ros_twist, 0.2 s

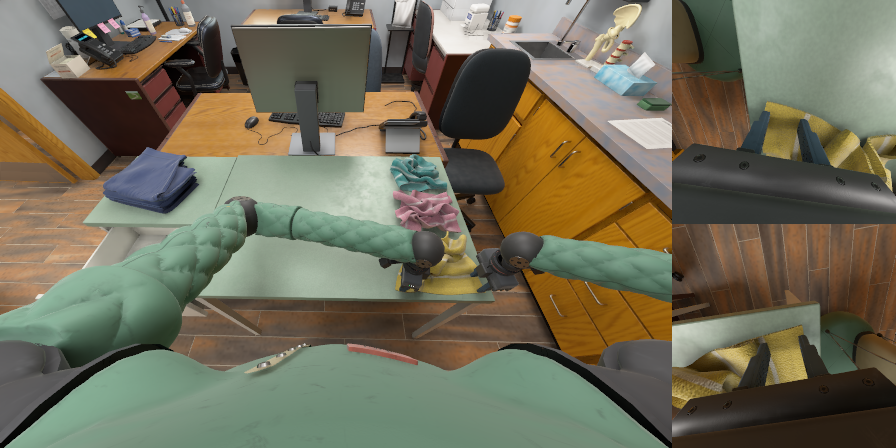R 392 -456 823, 0 0 -100, -100 -6 0, 41. L 395 -220 822, 0 0 -100, 97 -25 0, 40. Base. Head 0 54. Camera 133 -8 1510, 58 0 -82, 0 -100 0

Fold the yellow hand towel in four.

right_twist: {linear: {x: -0.002, y: 0.002, z: -0.010}, angular: {x: 0.00, y: -0.02, z: 0.02}}
right_gripper: {position: 0.041}
left_twist: {linear: {x: 0.001, y: 0.002, z: -0.009}, angular: {x: 0.00, y: 0.00, z: -0.02}}
left_gripper: {position: 0.040}
cmd_vel: {linear: {x: 0.000, y: 0.000}, angular: {z: 0.00}}
head: {pan: 0.00, tilt: 0.00}
